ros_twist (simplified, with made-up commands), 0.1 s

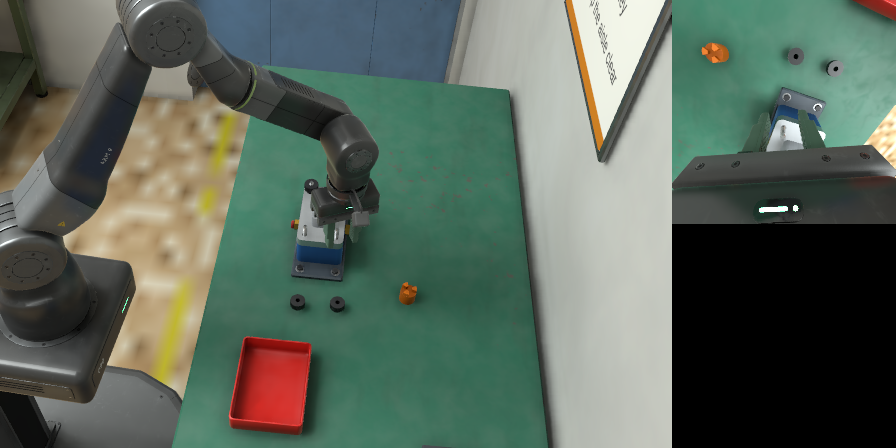R 543 206 117, 1 0 -100, -89 -46 0, 36. Base. Camera 591 -696 1175, -4 66 -75, 99 14 6

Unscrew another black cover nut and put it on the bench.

twist: {linear: {x: -0.027, y: 0.236, z: 0.097}, angular: {x: -0.03, y: 0.00, z: -1.71}}
gripper: {position: 0.036}
cmd_vel: {linear: {x: 0.000, y: 0.000}, angular: {z: 0.00}}
